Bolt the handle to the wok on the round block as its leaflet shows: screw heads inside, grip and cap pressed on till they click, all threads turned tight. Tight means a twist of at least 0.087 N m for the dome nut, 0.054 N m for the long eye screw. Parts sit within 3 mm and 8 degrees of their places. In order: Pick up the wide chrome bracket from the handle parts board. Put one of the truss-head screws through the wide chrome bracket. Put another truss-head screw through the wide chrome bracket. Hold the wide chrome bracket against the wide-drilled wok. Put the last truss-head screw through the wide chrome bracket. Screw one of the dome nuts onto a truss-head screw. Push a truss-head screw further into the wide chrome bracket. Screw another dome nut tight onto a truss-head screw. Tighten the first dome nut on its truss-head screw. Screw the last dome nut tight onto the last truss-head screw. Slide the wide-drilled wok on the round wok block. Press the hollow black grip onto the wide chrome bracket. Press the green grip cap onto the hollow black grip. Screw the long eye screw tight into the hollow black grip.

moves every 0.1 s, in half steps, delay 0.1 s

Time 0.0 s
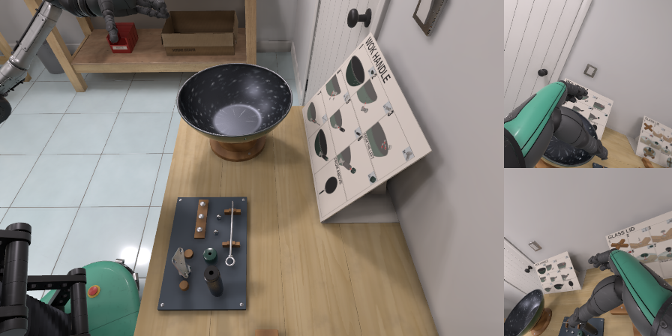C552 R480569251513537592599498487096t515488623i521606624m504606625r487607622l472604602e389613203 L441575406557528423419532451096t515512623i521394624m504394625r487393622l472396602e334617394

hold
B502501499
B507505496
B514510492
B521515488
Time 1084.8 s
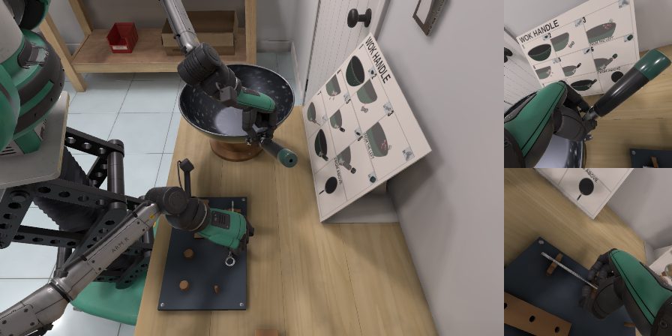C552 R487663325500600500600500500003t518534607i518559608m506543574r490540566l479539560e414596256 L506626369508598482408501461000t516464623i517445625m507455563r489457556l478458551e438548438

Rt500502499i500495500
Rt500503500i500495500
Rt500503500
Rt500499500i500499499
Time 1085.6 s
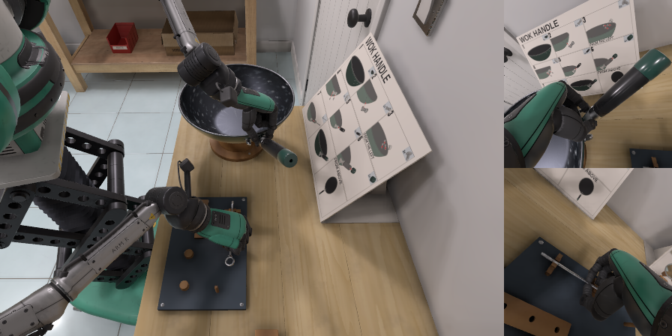C552 R487663325500600500600500500000t518537606i519553607m506543573r490540565l479539558e414596256 L506626369508598482408501461000t516464623i517445625m507455563r489457556l478458551e438548438

Rt501506497m500500497r500500497l501501498
Rm500500497l500500498
Rm500500497r500500497l500500498
Rm500500497r500500497l500500498
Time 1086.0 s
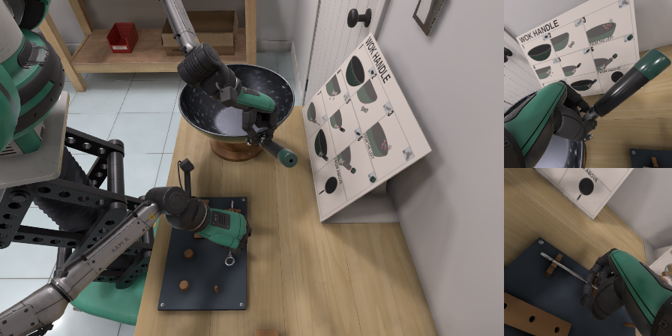C552 R487663325500600500600500500000t518537605i519552608m507544569r490540561l479540555e414596256 L506626369508598482408501461000t516464623i517445625m507455563r489457556l478458551e438548437

R498496501
R498492501m500500497r500501497l500501498
R498486501
R498480501
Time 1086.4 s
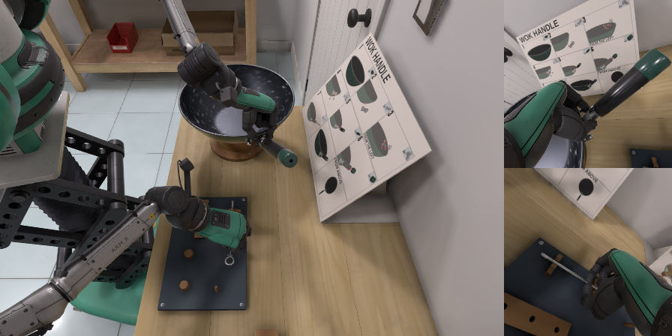C552 R487662325500600500600500500000t518537605i519552608m507544565r490540558l479540553e414595256 L506626369508598482408501461000t516464623i517445625m507455563r489457556l478458551e438548438

R503472496500498496500m500501498r500501499l500501499
R506462488497494488500
R508454476493488481500
R510450471491484473500r499501499l500501499
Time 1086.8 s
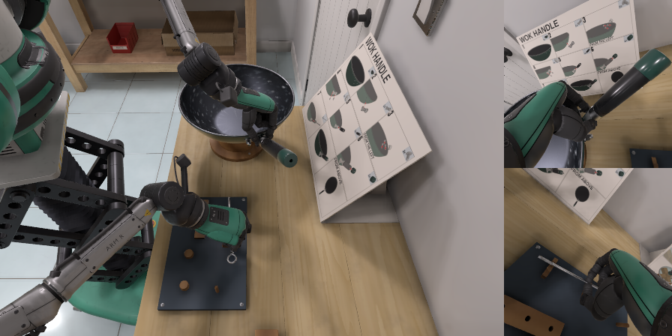C552 R488657324504600499600496502000t518537605i519552608m507545563r490541557l478541552e414591254 L506626369508598482408501461000t516464623i517445625m507455563r489457556l478458551e438548437

R512448470491480471500e471442472
R511448468490480469500e436482482
R512446461489480468500e416504491
R517444461488480466500e409518499
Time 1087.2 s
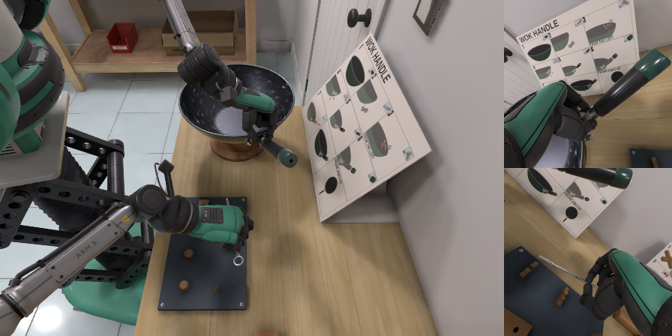C552 R491646318523597495596478516000t518537605i519552608m507545563r490542556l478542551e409580249 L506626369508598481408501461000t516464623i517445625m507455563r489457556l478458551e438548437

R526438466488480466500e414530510
R538430473488480466500e436534515
R550424480489482468500e467530514
R564420489490482469500e504516505
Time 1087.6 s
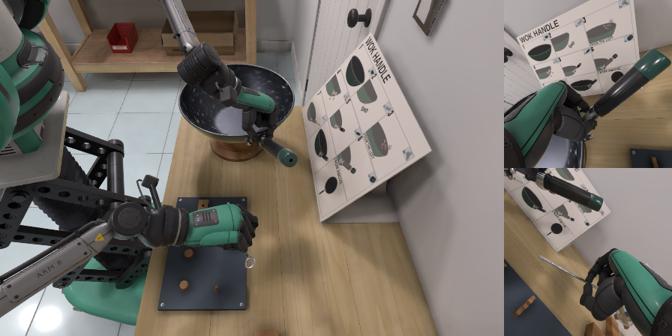C552 R497633311546588493585458532000t518537605i519552608m507545563r490542556l478542551e392585250 L506625369509598482408501461000t516464623i517445625m507455563r489457556l478458551e438548438

R570416498491482471500e531496496
R572416501491482473500e545484492
R572414501493484472500e548482493
R571416499493484472500e548480495
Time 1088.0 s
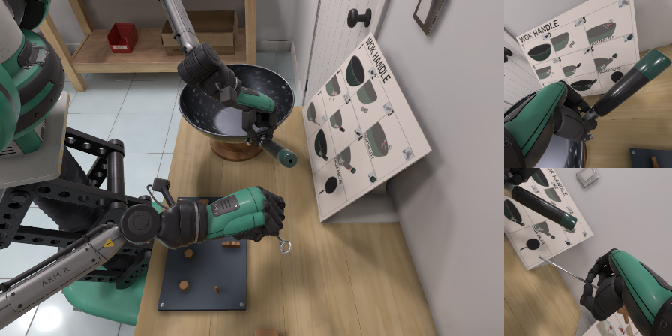C552 R512616310564576494570445546000t518537605i519552608m507545563r490542556l478542551e397585249 L506626369508598482408501461000t516464623i517445625m507455563r489457556l478458551e438548438

R568418503491484471500
R566420508491484471500
R549440519493486477500
R519474531
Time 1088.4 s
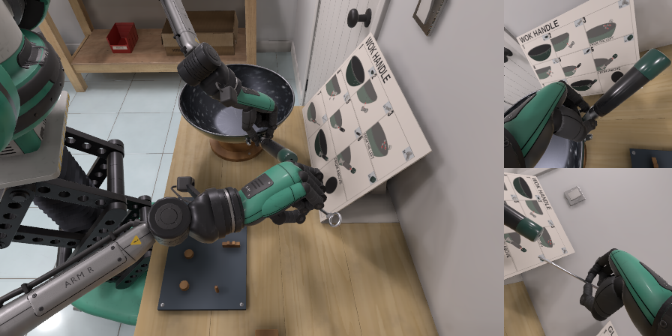C552 R529597311580561499550435558000t518537605i519552608m507545563r490542556l478542551e410580249 L506626369509598482408501461000t516464623i517445625m507455563r489457556l478458551e438548437

R495500536
R486506531
R488506521499500498500
hold
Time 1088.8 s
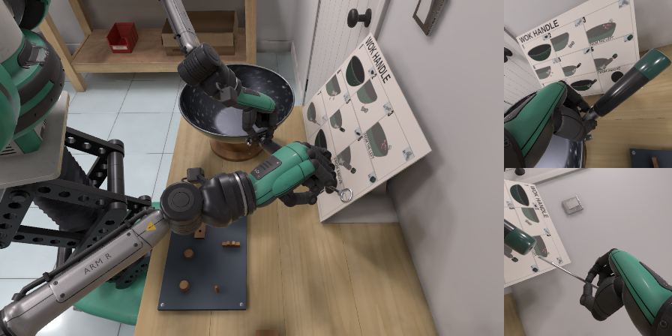C552 R529596318581558500547434559000t518537605i519552608m507545563r490542556l478542551e412583250 L506626369509598482408501461000t516464623i517445625m507455563r489457556l478458551e438548437

hold
hold
R503506501508506498500
R506510504513512498500e502538514
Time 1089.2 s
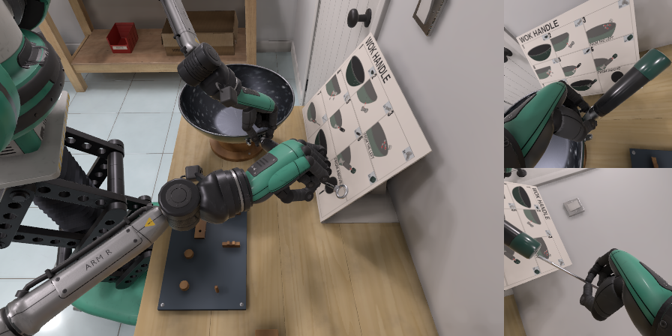C552 R528596318582557500546434559000t518537605i519552608m507545563r490542556l478542551e412585251 L506626369508598482408501461000t516464623i517445625m507455563r489457556l478458551e438548437

R504506505510510497500e503528512
hold
R498500501
hold
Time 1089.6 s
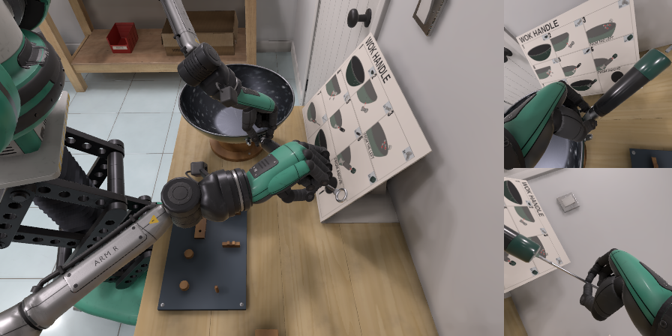C552 R529598319583556498549430552000t518537605i519552608m507545563r490542556l478542551e412588252 L506626369508598482408501461000t516464623i517445625m507455563r489457556l478458551e438548437

hold
hold
R501500502
R500500504
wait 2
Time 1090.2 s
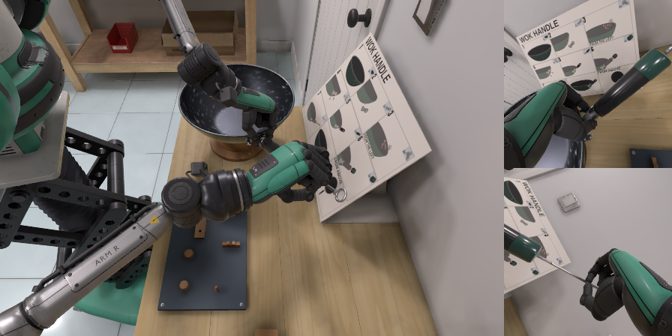C552 R529598319583556498549430552000t518537605i519552608m507545563r490542556l478542551e413589252 L506626369508598482408501461000t516464623i517445625m507455563r489457556l478458551e438548438

hold
R499498503
R498500505
R497502508
R495504509
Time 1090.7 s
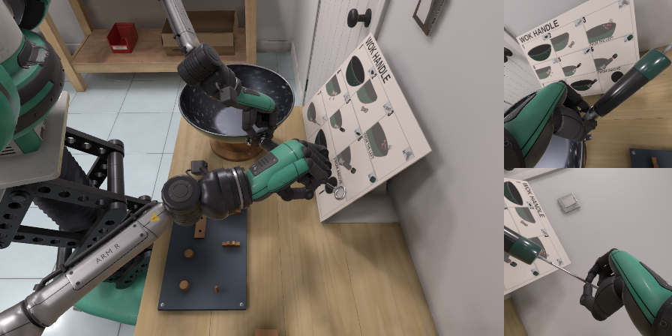C552 R529598320583556498549430553000t518537605i519552608m507545563r490542556l478542551e413589253 L506626369508598482408501461000t516464623i517445625m507455563r489457556l478458551e438548437

R495504507
R495504507
R495504509
R495504509
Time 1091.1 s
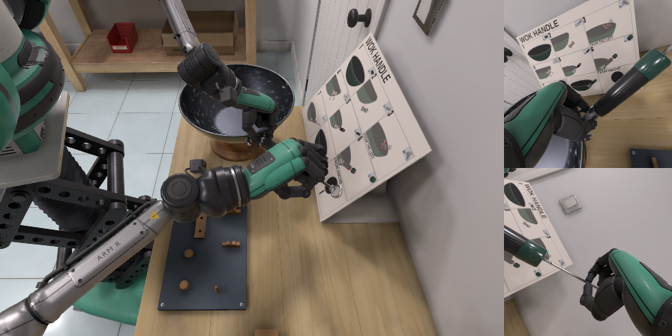C552 R528599321583556498549430552000t518537605i519552608m507545563r490542556l478542551e413590253 L506626369508598482408501461000t516464623i517445625m507455563r489457556l478458551e438548437

R497502508
R497504508
R495504509
R495502509
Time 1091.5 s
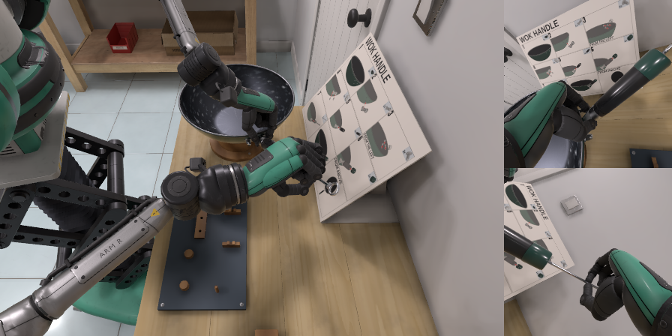C552 R528600323583556498549430553000t518537605i519552608m507545563r490542556l478542551e413591254 L506626369508598482408501461000t516464623i517445625m507455563r489457556l478458551e438548437

R495502509501498502500
R496504506
R496504506
R495504509t501505498i501494495r500501500
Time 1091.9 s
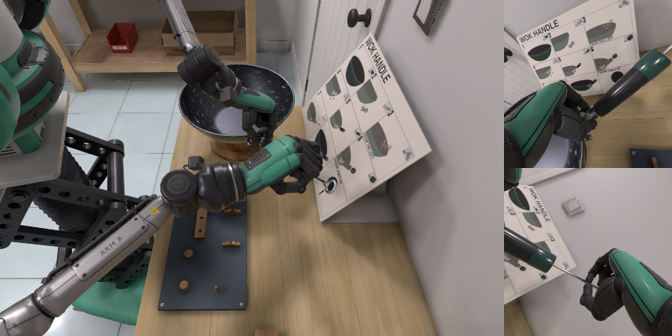C552 R527601325582557499549430553000t518537605i519552608m507545563r490542556l478542551e414592254 L506626369508598482408501461000t516464623i517445625m507455563r489457556l478458551e438548437

hold
hold
hold
R498502505
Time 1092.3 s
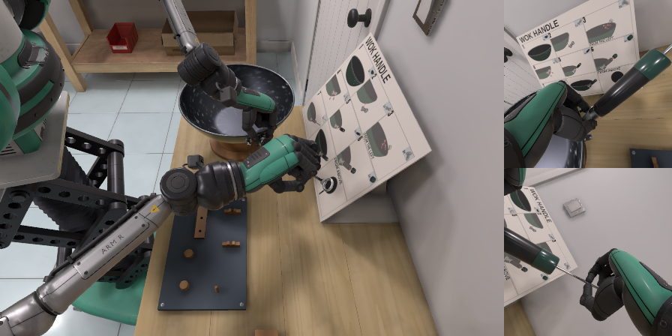C552 R527601326582557499549430553000t518537606i519551607m507545563r490543556l478542551e414592254 L506626369508598482408501461000t516464623i517445625m507455563r489457556l478458551e438548437

R496506511
R493508517
R491510518
R490512520
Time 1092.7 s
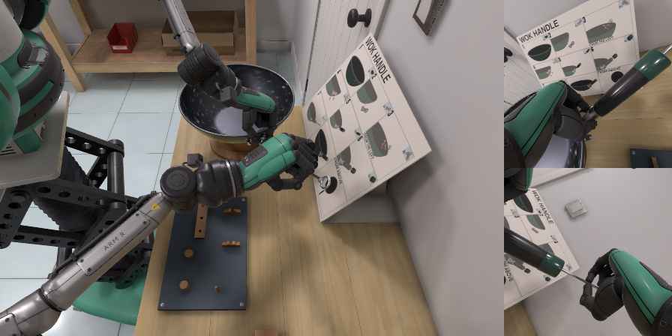C552 R526603328582557499549430553000t518537606i519551607m507545563r490543556l478542551e414594255 L506626369508598482408501461000t516464623i517445625m507455563r489457556l478458551e438548437

R491512522
R489512523
R491512522
R491510518
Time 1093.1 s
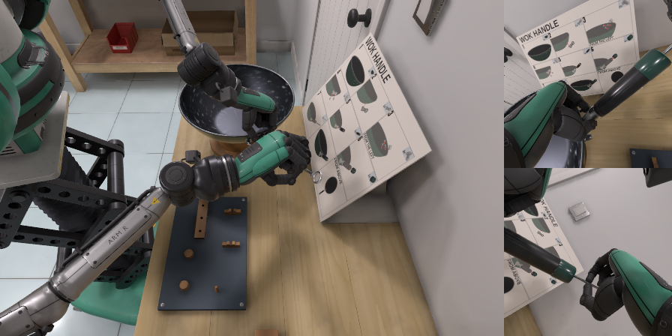C552 R524606333582557499549430553000t518537606i519551607m507545563r490543556l478542551e414599258 L506626369508598482408501461000t516464623i517445625m507455563r489457556l478458551e438548437

R494506512
R496502506e504498500
R499500503
hold
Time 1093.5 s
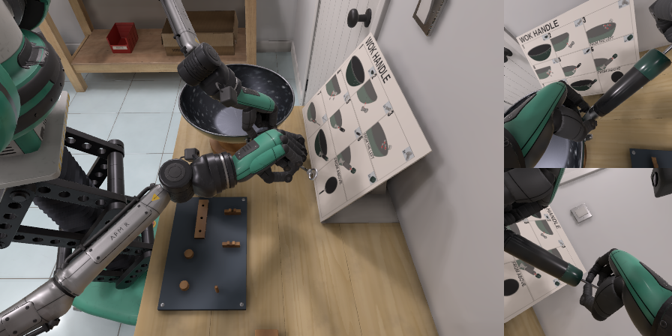C552 R523607335582557499549430553000t518537606i519551607m507545563r490543556l478542551e415599259 L506626369508598482408501461000t516464623i517445625m507455563r489457556l478458551e438548438

hold
Rt501505498i501496498
Rt500502499i500498499
Rt500499500i500501500
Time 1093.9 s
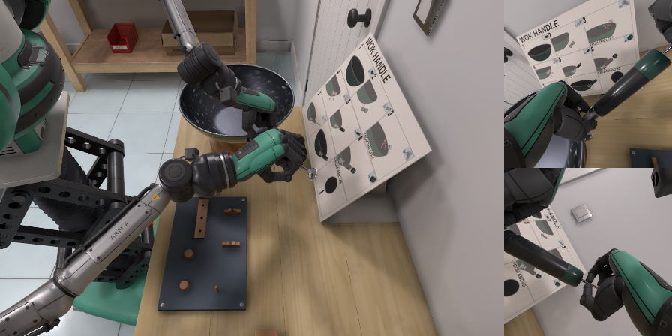C552 R523607335582557499549430553000t518537606i519552607m507545563r490543556l478542551e415599259 L506626369509598482408501461000t516464623i517445625m507455563r489457556l478458551e438548438

Rt500498500
Rt500498500i500502499
Rt500497501i500502500
Rt500494501i499507500m500500502r500499501l500499501
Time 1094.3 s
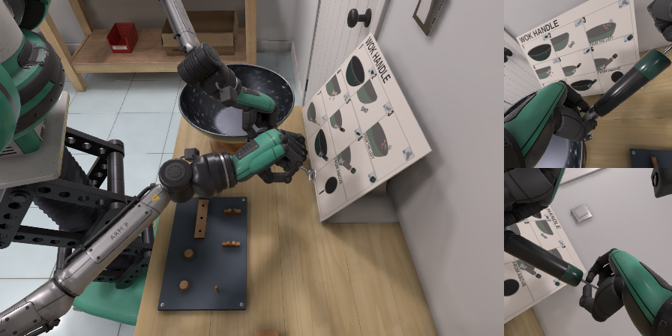C552 R523607335582557499549430553000t517535606i519554607m507545563r490543556l478542551e415599258 L506626369508598482408501461000t516464623i517445625m507455563r489457556l478458551e438548438

Rt500495500i499508500m500499506r500497503l501498504
Rt500496500i499507500r500498506l500499503
Rt501500500m500500506r500499504l501498505
Rt500502500m500500506r500500503l500500503
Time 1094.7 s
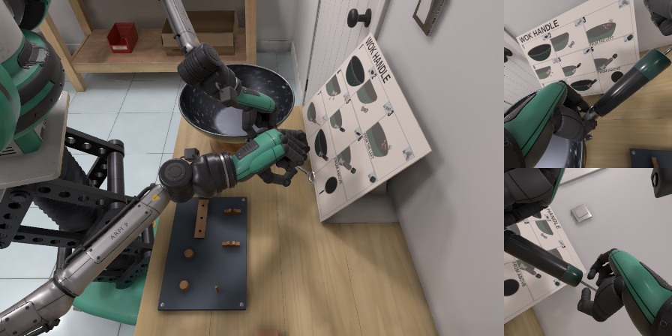C552 R523607335582557499549430553009t517529606i518562607m507544568r490540560l478541554e415599258 L506626369508598482408501461000t516464623i517445625m507455563r489457556l478458551e438548438

Ri500500501r500500502l500500503
Rr500500502l500500502
Rr500500502
Rr500500502
R498498501t500497500i499503500r500500502l501500501
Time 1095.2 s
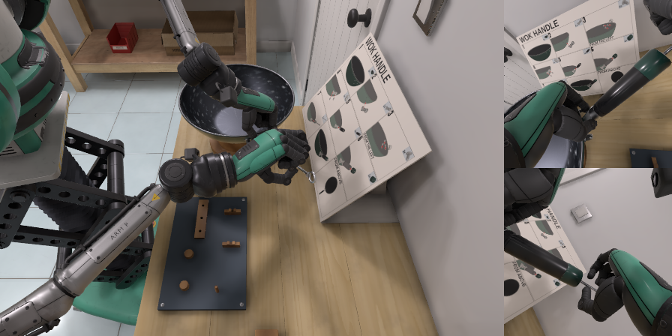C552 R523607335582557499549430553007t517531606i518562608m507544574r490540564l478540558e415599258 L506626369508598482408501461000t516464623i517445625m507455563r489457556l478458551e438548438

R491494500t500495501i499505500r500500502
R486486498498500501500t500495500
R480476494496502506500l500499501
R479470492498504514500t500499500 Lt503465482
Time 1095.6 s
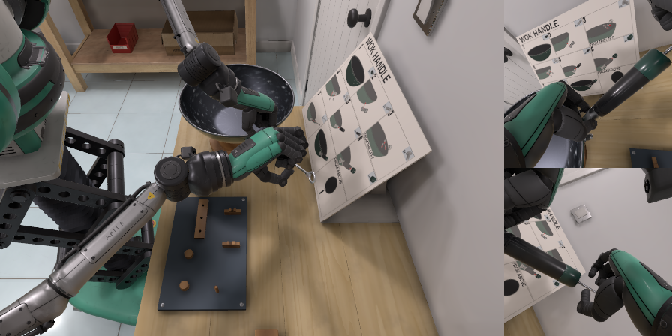C552 R521605334582558499549431553014t517527606i517567608m507544574r490540566l479540559e414598258 L506626369508598482408501461000t516464623i517445625m507455563r489457556l478458551e438548438

R488472494496508524500
R498478496493510532500
R505480496491510537500
R505480493492510539500
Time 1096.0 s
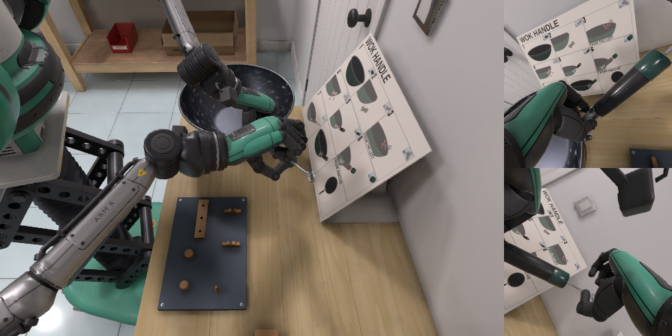C552 R519601333570571492564443552015t517526607i517567608m507544574r490540566l478539560e421584253 L506626369509598482408501461000t516464623i517445625m507455563r489457556l478458551e438548438

R506478490493510537500
R507480492493510537500
R506482495494510538500
R507482497497508539500
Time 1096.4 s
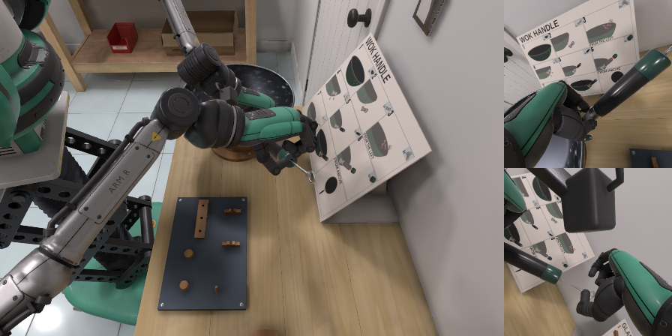C552 R519598330548586484580465549015t517526607i517567608m507544574r490540566l478539560e430577254 L506626369509598482408501461000t516464623i517445625m507455563r489457556l478458551e438548437

R508482494505506538500
R508484489513506536500
R510486484519504531500
R511488481526502525500
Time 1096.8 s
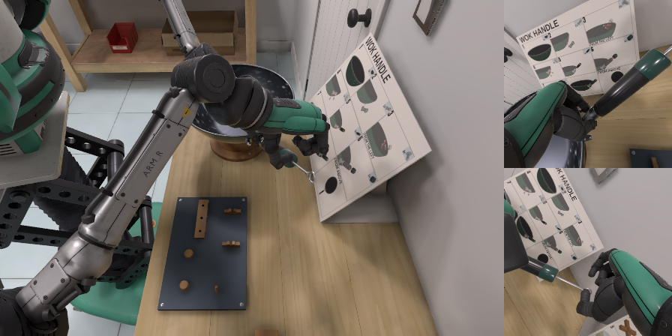C552 R520595328520597488589487544015t517526607i517567608m507544574r490540566l478539560e440582262 L506626369509598482408501461000t516464623i517445625m507455563r489457556l478458551e438548437

R511488481531502523500
R511490481535504521500
R511492481534504519500
R511492481534502519500
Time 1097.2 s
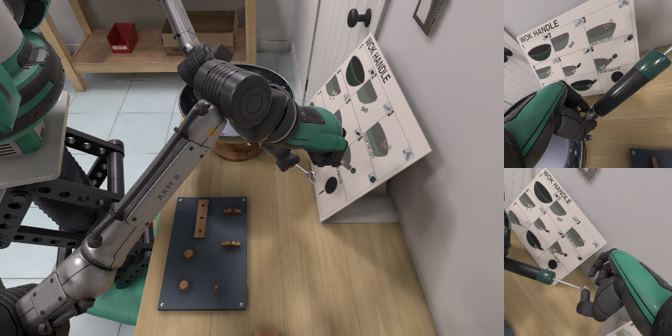C552 R522593326506599508591491540015t517526607i517567608m507544574r490540566l478539560e439582261 L506626369509598482408501461000t516464623i517445625m507455563r489457556l478458551e438548437

R511492481534502519500
R511494481534502519500
R511496481532502520500
R509496482533502522500
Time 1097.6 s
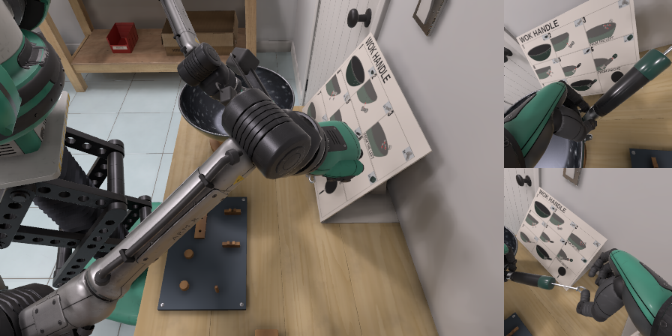C552 R524592322491594534593496537015t517526607i517567608m507544574r490540566l478539560e439585262 L506626369509598482408501461000t516464623i517445625m507455563r489457556l478458551e438548438

R510494484534502519500
R512494483534502519500
R509496482532502520500
R509496482532502520500
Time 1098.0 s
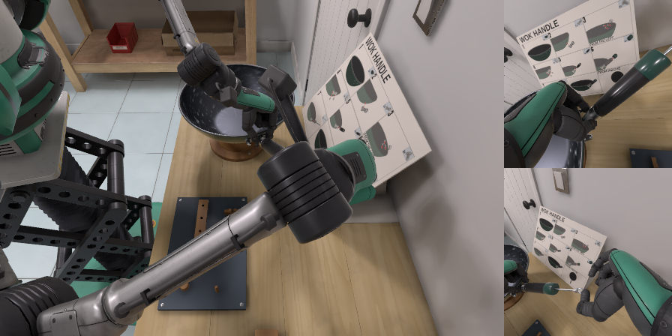C552 R526590320480582553594500535015t517526607i517567608m507544574r490540566l478539560e440587264 L506626369509598482408501461000t516464623i517445625m507455563r489457556l478458551e438548438

R509502482534500519500
R510506484536498516500
R508516485536494510500
R505526487535492503500
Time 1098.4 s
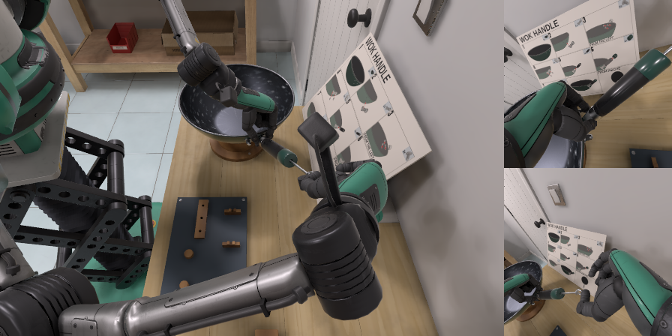C552 R527590317471564571593503536015t517526607i517567608m507544574r490540566l478539560e441591267 L506626369509598482408501461000t516464623i517445625m507455563r489457556l478458551e438548437

R504526489529492500500
R503520492521492499500
hold
R500502500504498500500
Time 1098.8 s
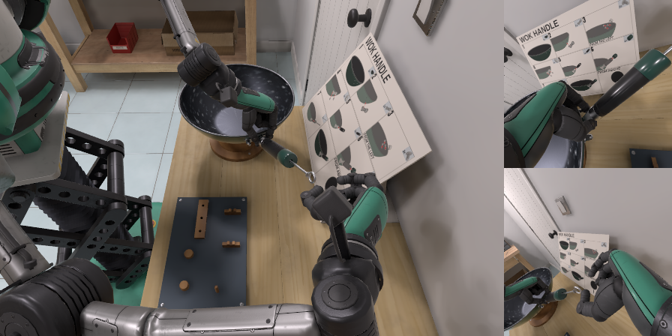C552 R528594315466549580591495541015t517526607i517567608m507544574r490540566l478539560e443596272 L506626369508598482408501461000t516464623i517445625m507455563r489457556l478458551e438548438

hold
hold
hold
Rt500498504i499504506
Rt501488513i498516514
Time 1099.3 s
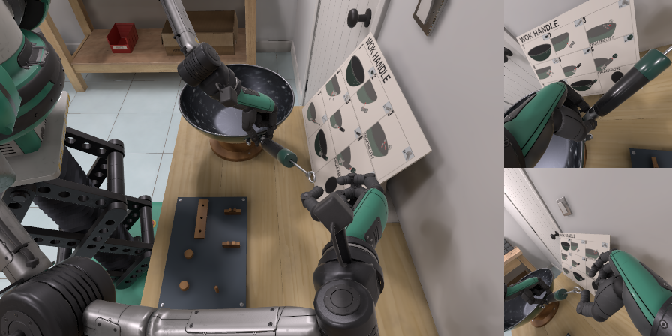C552 R528594315466549580591495541015t517526607i517567608m507544574r490540566l478539560e443596273 L506626369509598482408501461000t516464623i517445625m507455563r489457556l478458551e438548437

Rt500474517i498529516
Rt499467512i500532508
Rt499475504
Rt498487499
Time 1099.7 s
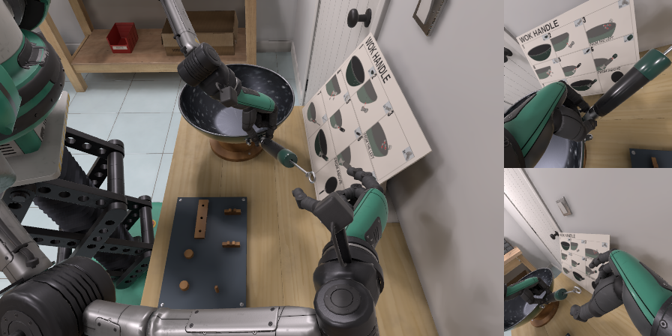C552 R528594315466549580591495541061t517497625i515600625m507544574r490540566l478539560e443596272 L506626369509598482408501461000t516464623i517445625m507455563r489457556l478458551e438548437

Rt498494499i500503500
hold
hold
hold
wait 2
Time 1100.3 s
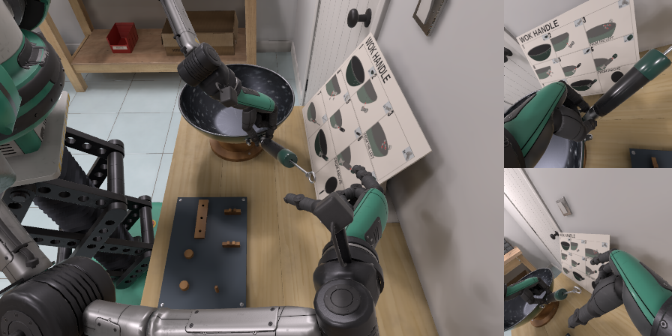C552 R528594315466549580591495541073t515487623i516606624m507544574r490540566l478539560e443596272 L506626369509598482408501461000t516464623i517445625m507455563r489457556l478458551e438548437

hold
hold
hold
hold
Lt504465481
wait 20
R499500503497502504500t500507502i500492502
R498502505497506508500t500513502i500486502
R496506506495508513500t500516501i500484501
R495508507493510517500i500488500
R495508509491510518500t500509500i500489500
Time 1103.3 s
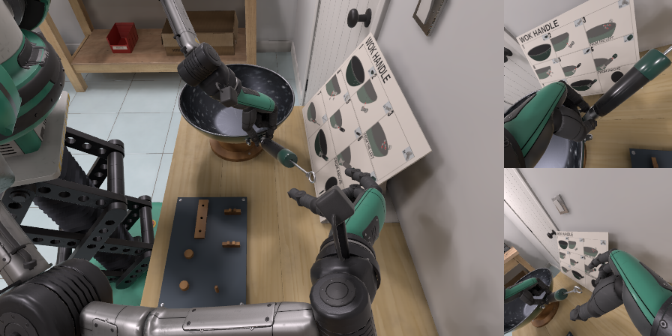C552 R528595316466548581593503537050t515502625i516590626m507544574r490540566l478539560e441596271 L506626369508598482408501461000t516464623i517445625m507455563r489457556l478458551e438548437

R494510510493510517500t500511500i500488500
R494510512494510516500t500513500i500488500
R496508511495510513500i500488500
R494508512495506509500t500509500i500489500
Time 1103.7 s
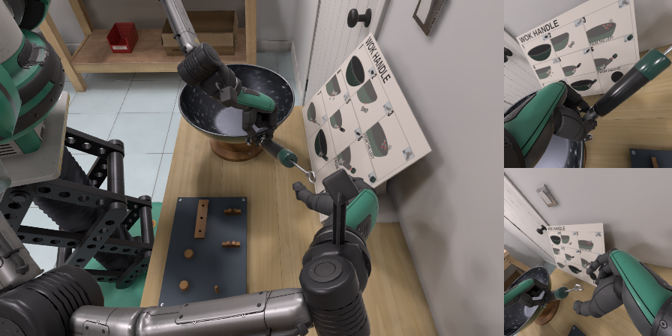C552 R527597318466549580594514531033t515513625i516578625m507544574r490540566l478539560e440596270 L506626369508598482408501461000t516464623i517445625m507455563r489457556l478458551e438548437

R493506512t500509500i500495500
R493506512t500509500i499495500
R495506513t500502499i500495499
R496506511501500502500t500501500i500498500
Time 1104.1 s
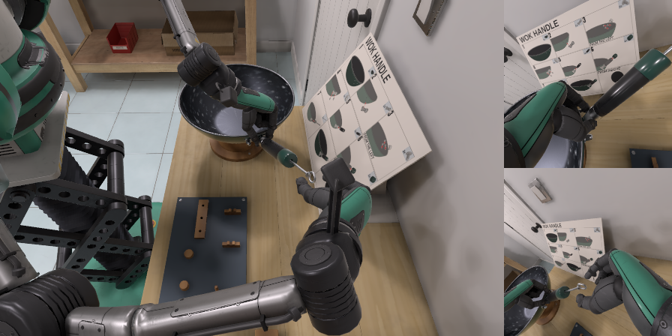C552 R526599321466549580594519528016t515525625i515568626m507544574r490540566l478539560e438597269 L506626369508598482408501461000t516464623i517445625m507455563r489457556l478458551e438548437

R495504509t500501500i500498500
Rt500507499i500495499m499500499r500500499l501500499
Rt500502500i499500500m499500501r500501500l501500500
Rt500501500i500502500r500500501
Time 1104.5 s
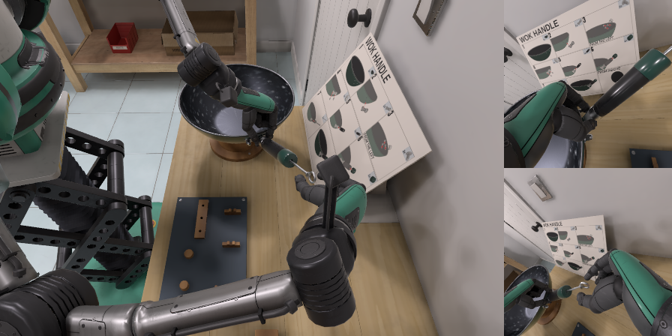C552 R525600322466548581594519528011t515528624i515563625m506544573r490540565l479539559e438597269 L506626369509598482408501461000t516464623i517445625m507455563r489457556l478458551e438548437

Rm500500501r500500501
Rt500502500i500498500
Rt500505500i500496500
Ri500496500
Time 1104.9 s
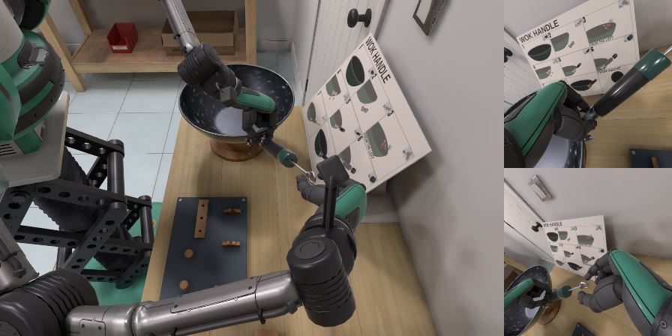C552 R525600322466548581594519528012t515527624i515565625m506544575r490540566l479539560e438597269 L506626369509598482408501461000t516464623i517445625m507455563r489457556l478458551e438548437

Rt500504500i500495500
Rt500504500i500495500
Rt500504500i501495500
Rt500504500i501495500
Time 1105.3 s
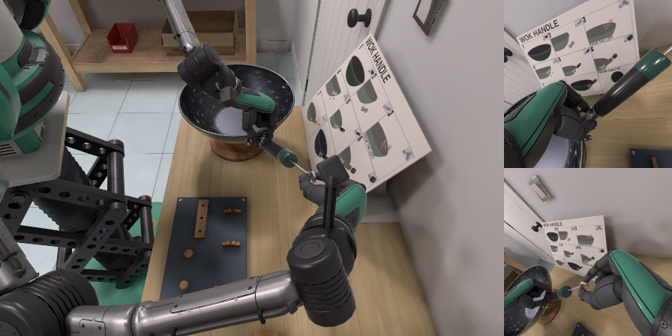C552 R525600322466548581594519528004t515533624i516560625m506544574r490540566l479539560e438597269 L506626369509598482408501461000t516464623i517445625m507455563r489457556l478458551e438548437

Rt500504500i501495500
Rt499504500i500495500
Rt499504500i500495500
Rt500504500
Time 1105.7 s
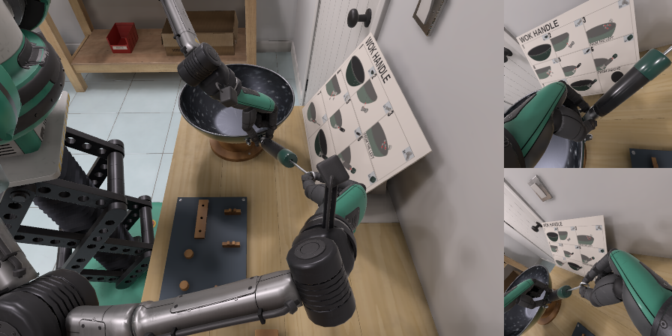C552 R525600322466548581594519528000t515538624i517554626m506544574r490540566l479539560e438597269 L506626369509598482408501461000t516464623i517445625m507455563r489457556l478458551e438548437

hold
Rt501506498i501493498m500500499r500500499
Rt501513495i502487495m500500497r500500497l500500498
Rt502518492i503482492
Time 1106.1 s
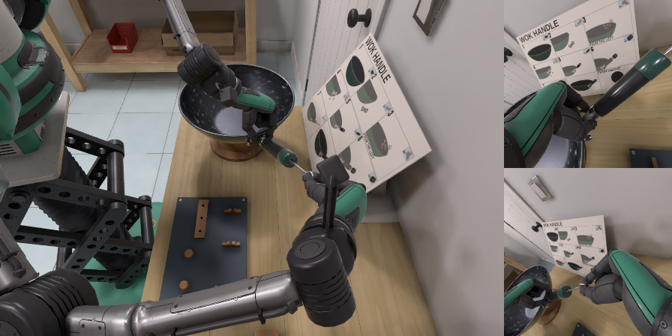C552 R525600322466548581594519528000t515540624i517550625m506544574r490540566l479539560e438597269 L506626369509598482408501461000t516464623i517445625m507455563r489457556l478458551e438548437

Rm500500497r500500497l501500497
R497500504t503520493i503485493m500500497r500500497
R497500508t504518494m500500497r500500497l501501497
R495502513m500500497r500500497
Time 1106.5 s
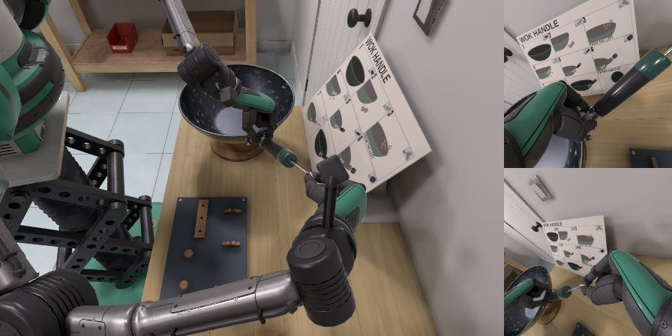C552 R525600322466548581594519528000t514542623i518547624m506544570r490540563l479539557e438597269 L506626369508598482408501461000t516464623i517445625m507455563r489457556l478458551e438548437

R493502517499500498500
R492506520i503484493m500500497r500501497l500500498
R492506520
R492510520t505517493m500500497r500501497l500500498
